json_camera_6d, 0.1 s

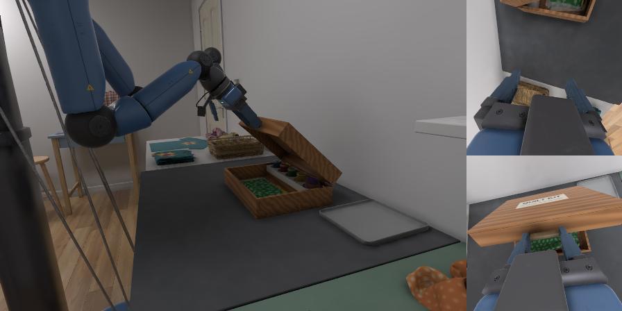R 58 -103 795, 67 64 37, 30 22 -93, 60. L -21 -170 1065, 27 92 30, -92 34 -21, 94. Base. Camera 332, -4 -97 -24
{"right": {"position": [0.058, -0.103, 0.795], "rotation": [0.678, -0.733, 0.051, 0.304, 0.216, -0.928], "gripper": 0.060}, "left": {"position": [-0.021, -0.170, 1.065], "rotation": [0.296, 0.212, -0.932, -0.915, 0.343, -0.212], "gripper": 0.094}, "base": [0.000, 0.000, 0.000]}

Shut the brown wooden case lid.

{"right": {"position": [0.041, -0.083, 0.795], "rotation": [0.641, -0.767, 0.028, 0.304, 0.219, -0.927], "gripper": 0.055}, "left": {"position": [-0.022, -0.170, 1.065], "rotation": [0.296, 0.212, -0.931, -0.915, 0.343, -0.212], "gripper": 0.094}, "base": [0.000, 0.000, 0.000]}
